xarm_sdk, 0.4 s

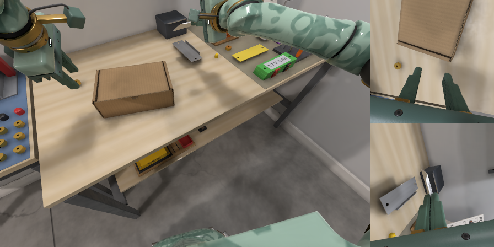R 741 -170 181, 88 29 -38, 36 12 92, 0. L 568 184 161, 35 0 -94, -94 -1 -35, 36. Base. Camera 205 -16 410, 55 -13 -82, -22 -98 0
right.set_servo_cartesian([740.6, -170.3, 181.0, 112.6, 0.0, 108.1])
right.set_gripper_position(0)
left.set_servo_cartesian([567.9, 183.8, 160.7, -159.7, 0.0, -89.1])
left.set_gripper_position(278)
base.move(0.0, 0.0, 0.0)

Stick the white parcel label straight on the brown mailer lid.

right.set_servo_cartesian([712.7, -123.0, 176.0, 112.7, 0.0, 104.3])
left.set_servo_cartesian([594.5, 185.9, 151.9, -168.1, 0.0, -89.1])
base.move(0.1, 0.1, 0.0)
